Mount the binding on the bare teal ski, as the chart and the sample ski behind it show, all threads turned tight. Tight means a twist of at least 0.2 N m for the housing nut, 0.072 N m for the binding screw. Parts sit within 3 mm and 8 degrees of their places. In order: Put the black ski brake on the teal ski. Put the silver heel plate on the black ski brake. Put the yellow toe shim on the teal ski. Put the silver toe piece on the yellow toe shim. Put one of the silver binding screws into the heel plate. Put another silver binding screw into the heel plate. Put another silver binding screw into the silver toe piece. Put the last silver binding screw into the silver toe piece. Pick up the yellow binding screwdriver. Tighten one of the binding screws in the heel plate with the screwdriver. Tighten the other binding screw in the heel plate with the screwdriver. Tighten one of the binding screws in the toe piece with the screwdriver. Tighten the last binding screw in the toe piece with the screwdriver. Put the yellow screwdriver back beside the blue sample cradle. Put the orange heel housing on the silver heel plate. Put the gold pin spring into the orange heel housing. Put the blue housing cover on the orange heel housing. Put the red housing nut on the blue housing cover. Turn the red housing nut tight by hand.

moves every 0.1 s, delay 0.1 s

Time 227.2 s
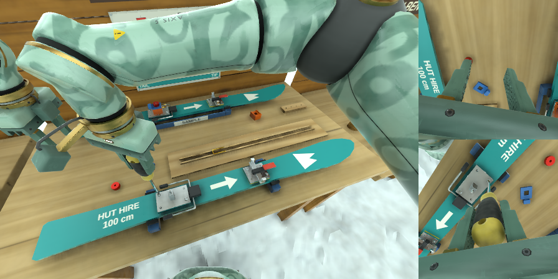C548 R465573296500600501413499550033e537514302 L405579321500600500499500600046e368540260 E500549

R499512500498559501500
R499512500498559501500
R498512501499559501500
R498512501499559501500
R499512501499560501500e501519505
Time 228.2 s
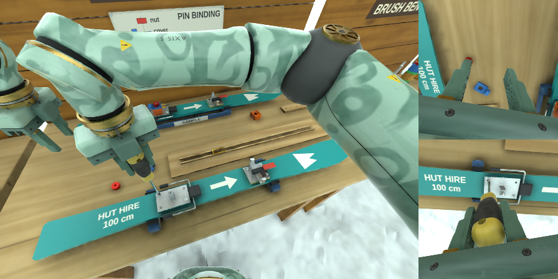C548 R465572296500600500593500537033e536524304 L405579321500600500499500600046e368540260 E500549

R501512502501559500500
R501512502500559500500
R501512501500560499500
R501512501501560499500
R502512500501559499500e498523501
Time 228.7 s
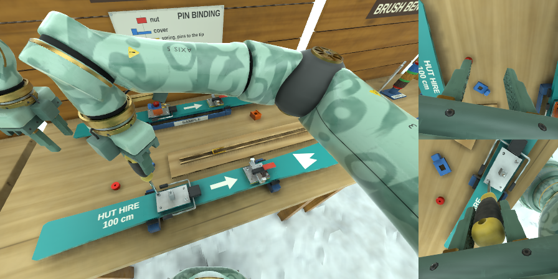C548 R465573297500600500574500433033e536530305 L405579321500600500499500600046e368540260 E500549

R502512500500559499500
R501512500500555499500e499516500
R501508501500535499500e500506500
R500505501500509499500e501500500
R500504501500478499500e501495500
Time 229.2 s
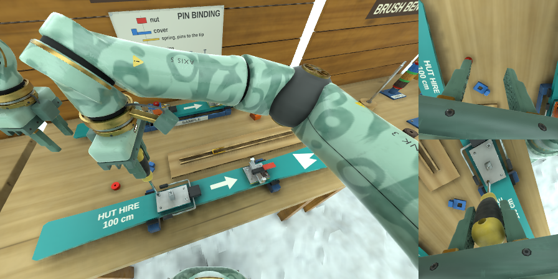C548 R465573296500600500515500401033e536534305 L405579321500600500499500600046e368540259 E500549

R500504501500453500500
R500504501500443500500
R499504500501441500500
R499504500501441499500
R499504500501441499500
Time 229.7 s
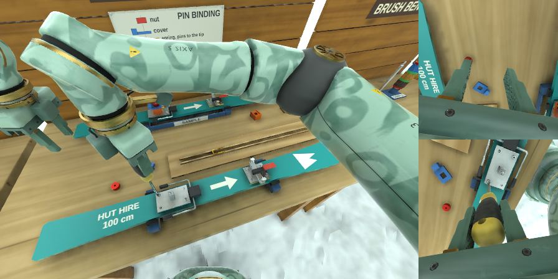C548 R465573297500600500590500456033e537527304 L405579321500600500499500600046e368540259 E500549

R500504500500441500500
R500504500500441500500e501493499
R500504500501441500500e499495499
R500504500501441500500
R500504500501440500500
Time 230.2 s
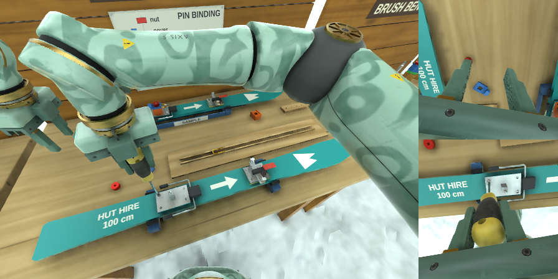C548 R465573296499600499571501570033e537521304 L405579321500600500499500600046e368540259 E500549

R500504500501441500500
R500504500501441500500
R500504500501441500500
R500504500501441500500
R500504500501440501500e500497499
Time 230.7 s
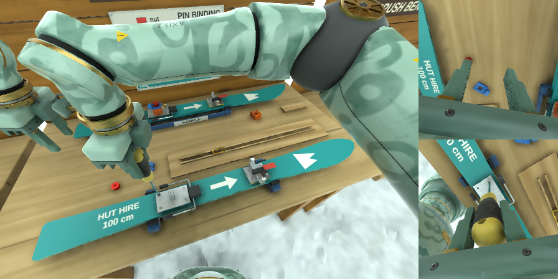C548 R465573296500600499479501598033e537515302 L405579321500600500499500600046e368540259 E500549

R500504500501440501500e501499500
R500504500500441501500
R500504500500441501500
R500504500500441501500
R501505500500441501500
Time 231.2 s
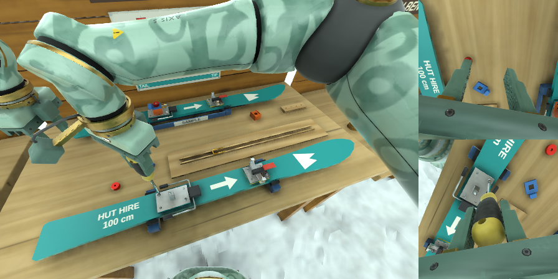C548 R465573296501600500401501513033e537512301 L405579321500600500499500600046e368540259 E500549

R500505500499445501500
R500505500499465501500
hold
hold
R499505499499499500500
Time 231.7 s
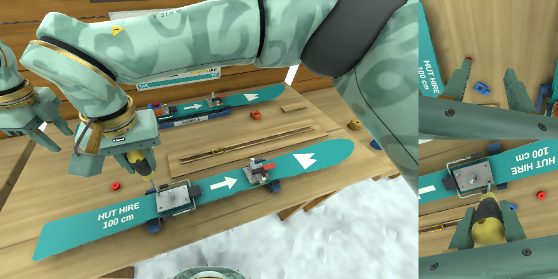C548 R465573296500600500404500471033e537511301 L405579321500600500499500600046e368540259 E500549

hold
hold
R500506497
R501507496
R500507496499500501500
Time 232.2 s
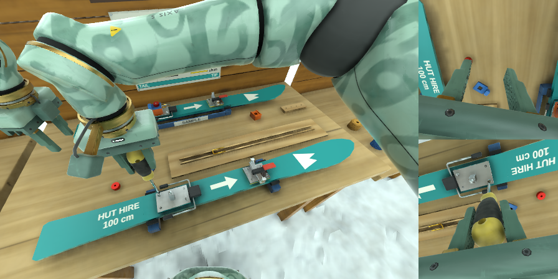C548 R465573296500600501404501471033e537510300 L405579321500600500499500600046e368540259 E500549

hold
hold
hold
R500511497
R499515496498504500500
R498515497497525501500e499517506
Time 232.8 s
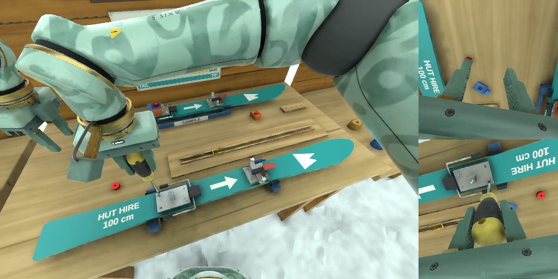C548 R465573295500600502404501474033e537510301 L405579321500600500499500600046e368540260 E500549

R498515499497547501500
R497515501497557501500
R497516501498559501500
R498516501499558501500
R498516501499559501500e501519506
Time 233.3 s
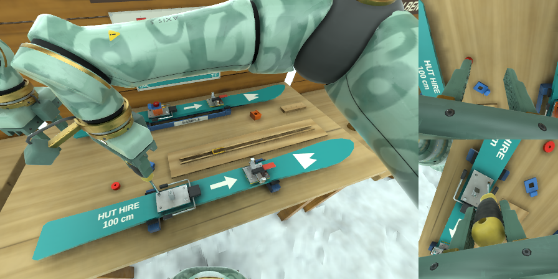C548 R464573295500600501434499575033e536513302 L405579321500600500499500600046e368540260 E500549

R498516502499559501500e501520506
R498516503499559501500e501521506
R499516503499559501500e501518505
R500516503500559501500e502517505
R500516502500559501500e502518505
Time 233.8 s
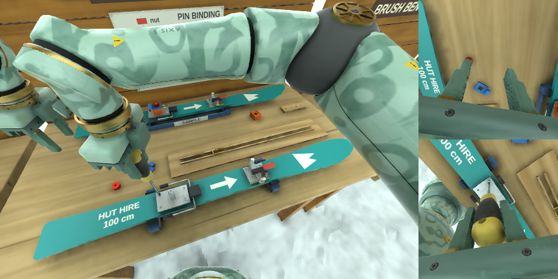C548 R464573296500600501529499596033e536518303 L405579321500600500499500600046e368541260 E500549

R501516502500560501500e501519505
R501516502500559500500e502522505
R501516501500559500500
R501516501500559500500
R502516501499559500500
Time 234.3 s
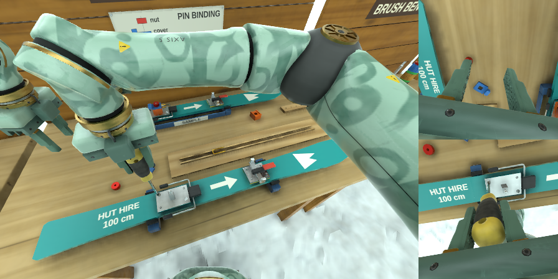C548 R464573297500600502600500505033e536524304 L405579321500600500499500600046e368540260 E500549

R501516500499559500500
R501516499499559500500
R501516499499559500500e500526503
R500516498499559500500e498528502
R500516498498559500500
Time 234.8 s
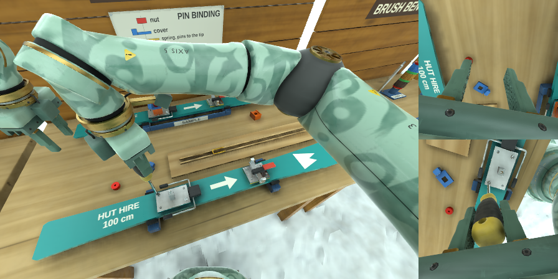C548 R465573297501600502557501418033e535530305 L405579321500600500499500600046e368540260 E500549

R500516499498556500500
R499512499498535500500
R499509500498508500500
R500508500498477501500
R500508500498453501500
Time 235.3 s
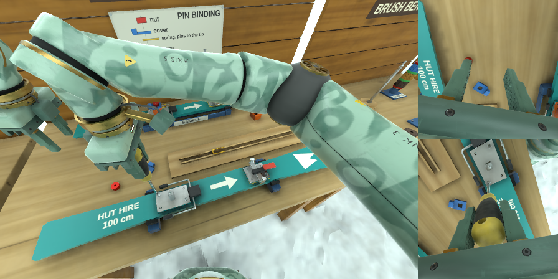C548 R465573296501600501524500403033e535532304 L405579321500600500499500600046e368540259 E500549

R499508500499443500500
R499508500499441499500
R499508500499441500500e501495500
R499508500499441500500e502496500
R499508500500440500500e500493499
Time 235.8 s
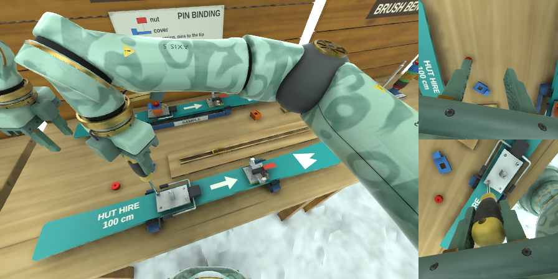C548 R464573297500600501599500488033e536526304 L405579321500600500499500600046e368540259 E500549

R499508499500441500500e500493499
R499508499500441500500e502496500
R499508500500441500500
R499508500499441500500
R499508499500440501500
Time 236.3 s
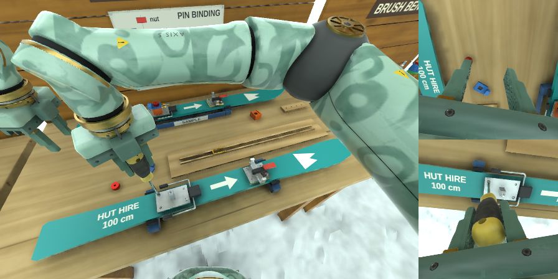C548 R464573296500600501564500577033e536519303 L405578320500600500499500600046e368540259 E500549

R500508499500440501500
R500508499500441500500
R500508500500441500500
R500508499500440501500e501502501
R500508500500440501500
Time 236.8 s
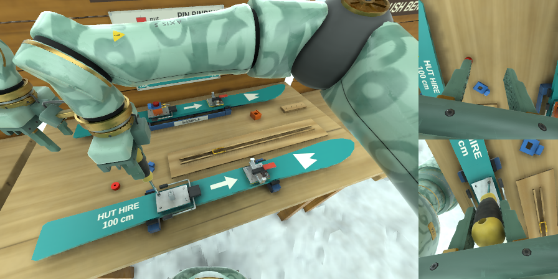C548 R464573295499600500448500585033e537515302 L405579321500600500499500600046e368540259 E500549

R500508500500441501500
R500508500499441501500
R500508500499440501500
R501508500499440501500
R501509500499445501500
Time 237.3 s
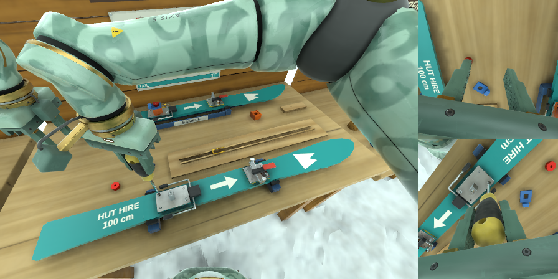C548 R465573296500600499400500501033e537512301 L405579321500600500499500600046e368540259 E500549

R500509500499466501500
R499509499499488500500
hold
hold
R500510498499500501500
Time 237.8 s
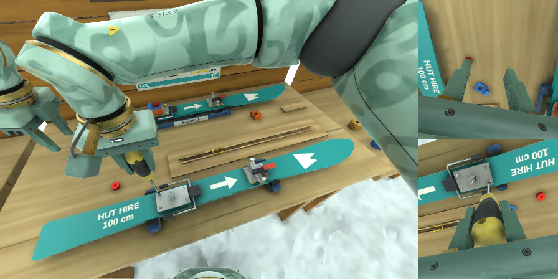C548 R465573296501600500404501471033e537511300 L405579321500600500499500600046e368540259 E500549

R500511496
R500511497499499501500
R500511498498499501500
hold
hold
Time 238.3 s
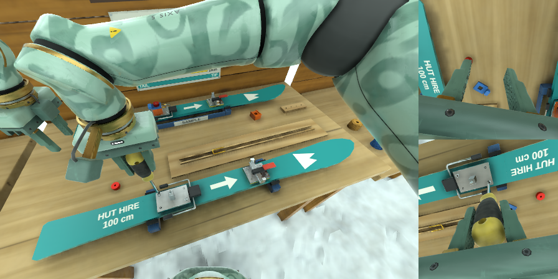C548 R465573295500600501404500471033e537510300 L405579321500600500499500600046e368540259 E500549

R499515498
R498519497498504500500
R497520498497525501500e499519507
R497520501497547501500e501521507
R496520503498556501500e501522507
R500500502500493500500e500500500
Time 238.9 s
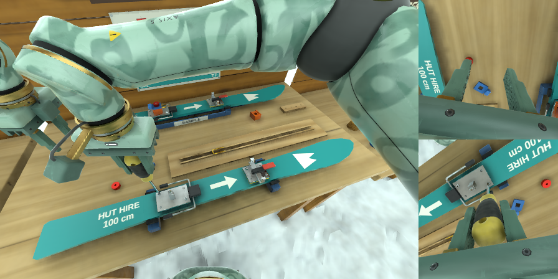C548 R464573295500600500404500529033e536513302 L405579321500600500499500600046e368540260 E500549

hold
hold
R500500498
hold
R500500498499498500500
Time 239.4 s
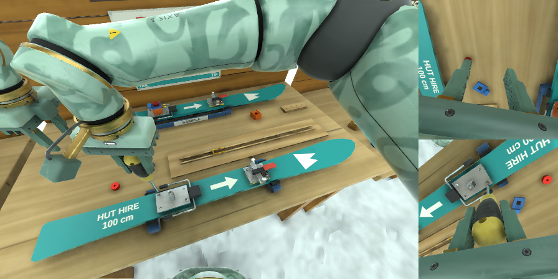C548 R464573295500600501400500501033e537512301 L405578320500600500499500600046e368540259 E500549

R501500498499493500500
R501500497499488500500
R501501496498486500500
R501501496498487499500
R502501497498487499500
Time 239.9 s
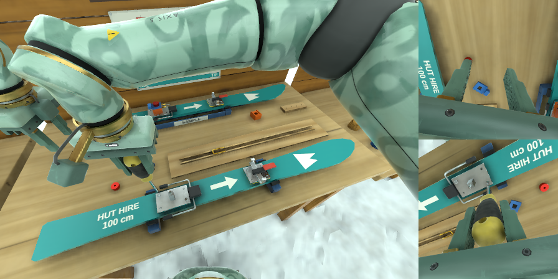C548 R465573294500600501402500481033e537511300 L405579320500600500499500600046e368540259 E500549

R502501497498489499500
hold
R501500497
hold
hold
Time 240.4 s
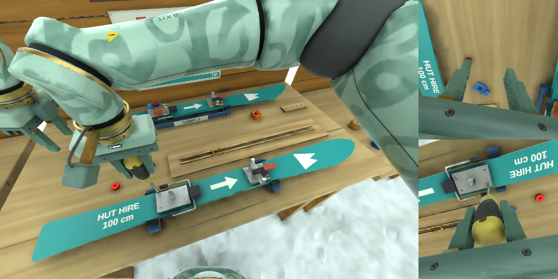C548 R465573293500600501404500471033e537511300 L405579320500600500499500600046e368540259 E500549

R501496498
R501493498
R501494498
R500498498
hold
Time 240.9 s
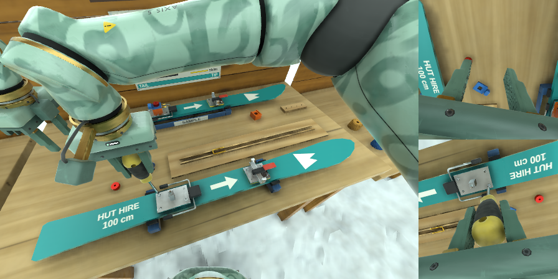C548 R465571293501600500404500471033e537510300 L405579320500600500499500600046e368540259 E500549

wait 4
R501500500
hold
hold
hold
R500505499
R500509498500504500500
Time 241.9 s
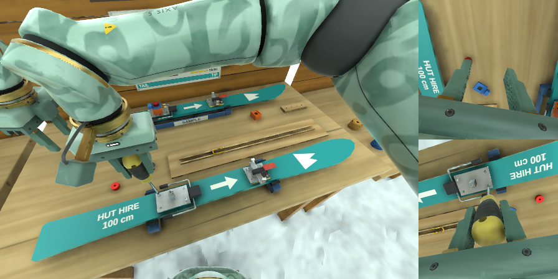C548 R465573293501600500404500472033e537511300 L405579320500600500499500600046e368540259 E500549

R498507499500524500500
R496504501500546500500
R495504503500557500500
R495503505500559500500
R497503506500559499500e498510503
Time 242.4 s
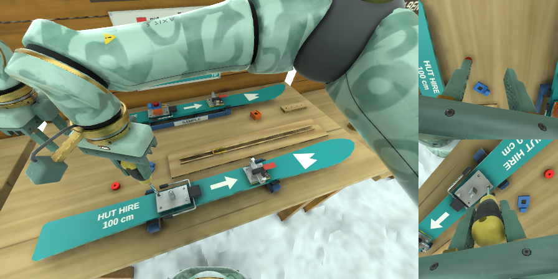C548 R463574293500600499408500540033e535513300 L405579320500600500499500600046e368540259 E500549

R499503506500559499500
R501503506501560499500
R502503505501559499500
R504503505500559499500
R505503504500559498500e501510503
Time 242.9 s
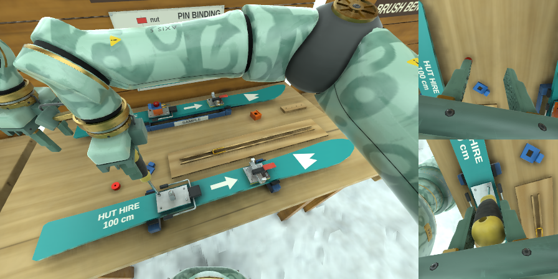C548 R462574297498600500495500600033e536517302 L405579321500600500499500600046e368540259 E500549

R505504502499559498500
R506504501499559498500
R506504499499559498500
R506504498498560499500
R505504497498559499500
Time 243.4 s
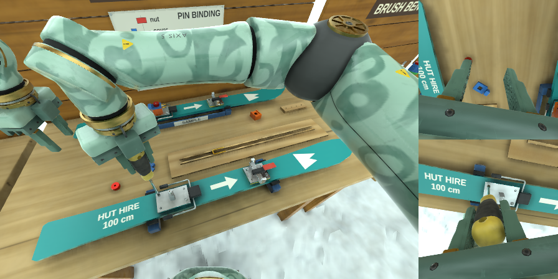C548 R465574298499600502593500537033e537522304 L405579321500600500499500600046e368540259 E500549

R504504496498559499500e500516503
R503504495498559500500e499518503
R502504494498559500500e499518502
R500504495498559501500
R499504495498559501500
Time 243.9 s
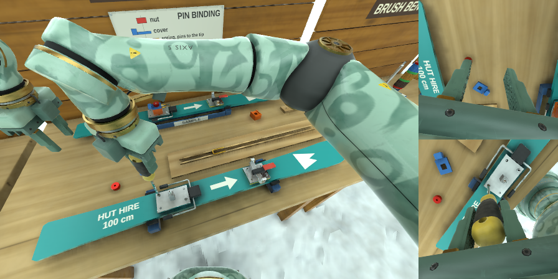C548 R466574297501600502581501441033e537528305 L405579321500600500499500600046e368540259 E500549

R498504496499559501500
R498504497499555501500
R498504499499534502500
hold
R499504500499502502500
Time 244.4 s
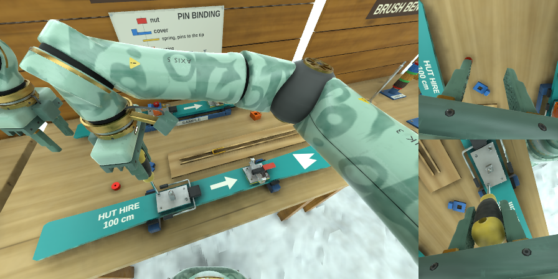C548 R466574296502600500508500400033e535533305 L405579321500600500499500600046e368541259 E500549

hold
R498503499
R498500499500500502500
R498496499500496502500
R499495500499475502500
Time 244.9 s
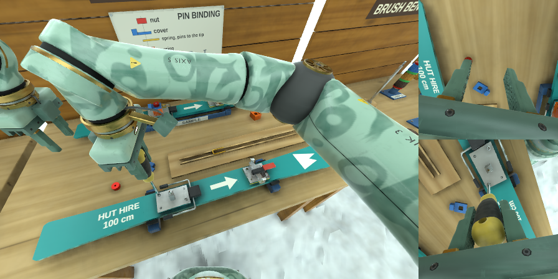C548 R466574296502600500508500400033e535532304 L405579321500600500499500600046e368540259 E500549

R499497500499453502500
R500499500500444501500e502490500
R500499501500442501500
R500499501500441500500
R500499500500442500500
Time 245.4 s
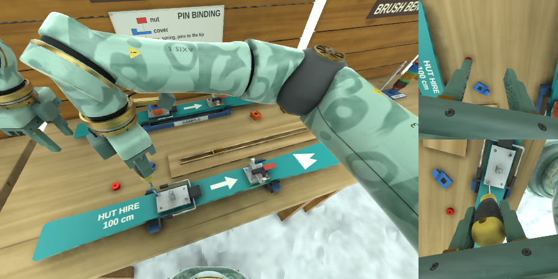C548 R465573297500600500590500456033e537526304 L405579321500600500499500600046e368540259 E500549

R499499500500442500500
R499499500500442501500e501492499
R499499500500441501500
R499499500500442501500
R499499499500442500500
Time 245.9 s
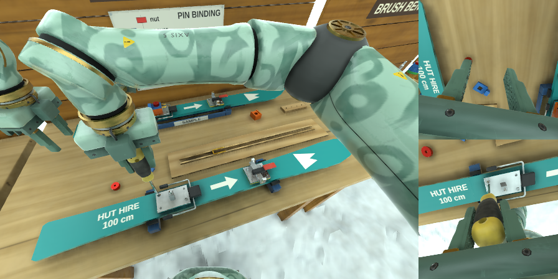C548 R465572297499600500579500562033e537520303 L405579320500600500499500600046e368540259 E500549

R500499498500441500500
R500499498500442501500
R500499499500442501500e501496499
R500499499500442500500
R500500499500441500500
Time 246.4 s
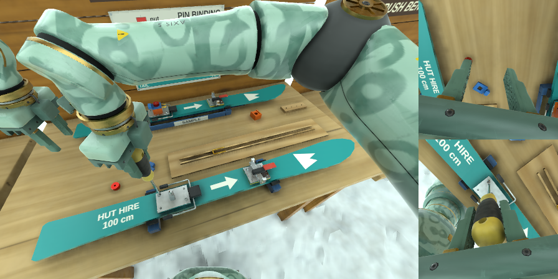C548 R464573296499600500479500598033e537516302 L405579321500600500499500600046e368540259 E500549

R501500498500441500500
R501499498500441500500
R501499499500441500500
R501499499500442500500
R501500499500442500500e500497499
